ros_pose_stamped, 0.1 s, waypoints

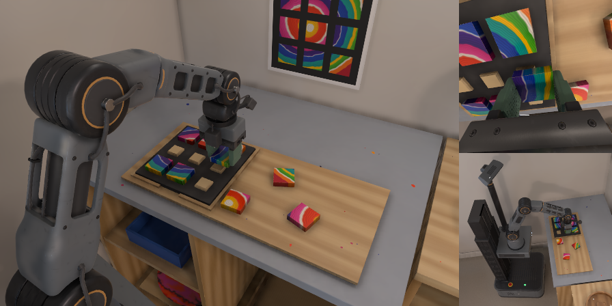R 510 55 73, 0 -1 -100, 14 -99 1, 50. Base. Camera 23 -393 636, 57 51 -65, 63 -77 -5
pose: {position: {x: 0.5103, y: 0.0553, z: 0.0732}, orientation: {x: 0.997, y: 0.071, z: 0.001, w: 0.003}}
gripper: {position: 0.0497}
base: {forward: 0.0000, left: 0.0000, turn_left: 0.000}

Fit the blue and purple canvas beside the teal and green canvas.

pose: {position: {x: 0.5041, y: 0.0683, z: 0.0728}, orientation: {x: 0.997, y: 0.072, z: -0.001, w: 0.001}}
gripper: {position: 0.0418}
base: {forward: 0.0005, left: 0.0000, turn_left: 0.000}
